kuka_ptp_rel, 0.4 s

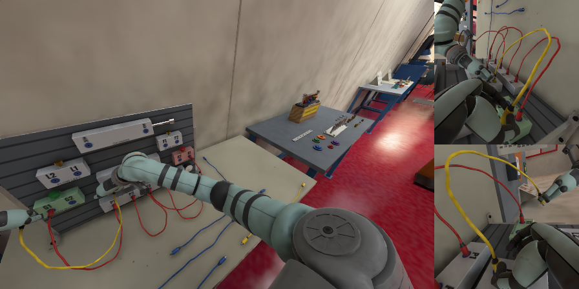R joints 57 16 -35 76 68 -67 -37, 603 32 166, 57 2 -82, 1 100 3, 12, tips 14 22 91, 14 56 92, 6 37 63. L joints 51 57 -34 98 97 -74 -44, 568 219 218, 58 14 -80, 1 98 18, 2, tips 15 -28 90, 15 -48 92, 5 -38 53. Torso joints 290. Base. Head -38 31. Camera 107 -54 637, 64 -52 -57, -61 -79 5

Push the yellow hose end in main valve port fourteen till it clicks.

R: PTP_REL {A1 0.08, A2 0.66, A3 0.02, A4 2.31, A5 0.24, A6 -1.71, A7 2.26}
R: GRIP(10.8)
L: PTP_REL {A1 0.01, A2 -0.02, A3 0.00, A4 -0.05, A5 0.01, A6 0.00, A7 -0.03}
L: GRIP(0.0)
